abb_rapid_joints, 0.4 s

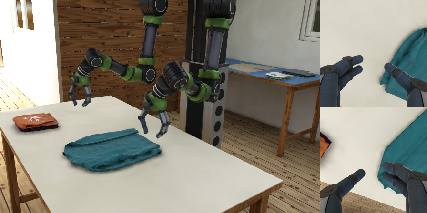R joints -2 2 113 -28 -87 -124, 526 -244 172, 12 10 -99, -55 83 2, 33, tips 0 -25 145, 12 25 146, -12 25 146. L joints 18 6 110 43 -106 106, 503 281 183, 7 0 -100, 33 -94 2, 41, tips 0 30 145, 12 -28 146, -12 -29 147. Torso joints 711. Base. Camera 1194 1069 609, -65 -70 -30, -74 67 3
T_ROB_R: MoveAbsJ [-1.9,2.3,113.4,-28.2,-86.8,-124.0], vmax, fine, tool0;
T_ROB_R: g_MoveTo 32.9;
T_ROB_R: Set_thumb [0.0,-25.1,145.0];
T_ROB_R: Set_index [11.5,24.9,146.1];
T_ROB_R: Set_middle [-11.5,24.9,146.1];
T_ROB_L: MoveAbsJ [18.3,6.3,110.4,43.3,-106.4,106.0], vmax, fine, tool0;
T_ROB_L: g_MoveTo 41.2;
T_ROB_L: Set_thumb [0.0,29.7,145.1];
T_ROB_L: Set_index [11.5,-28.4,146.4];
T_ROB_L: Set_middle [-11.5,-28.9,146.9];
Set_torso [711.1];
Set_base [0.0,0.0,0.0];

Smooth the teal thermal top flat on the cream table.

T_ROB_R: MoveAbsJ [-1.3,0.7,114.2,-26.7,-90.2,-111.7], vmax, fine, tool0;
T_ROB_R: g_MoveTo 34.0;
T_ROB_R: Set_thumb [0.0,-26.5,144.9];
T_ROB_R: Set_index [11.5,24.9,147.1];
T_ROB_R: Set_middle [-11.5,24.8,147.1];
T_ROB_L: MoveAbsJ [16.5,6.5,110.1,42.8,-106.1,107.3], vmax, fine, tool0;
T_ROB_L: g_MoveTo 42.9;
T_ROB_L: Set_thumb [0.0,30.7,145.2];
T_ROB_L: Set_index [11.5,-29.4,146.3];
T_ROB_L: Set_middle [-11.5,-29.2,146.3];
Set_base [0.1,0.0,0.0];
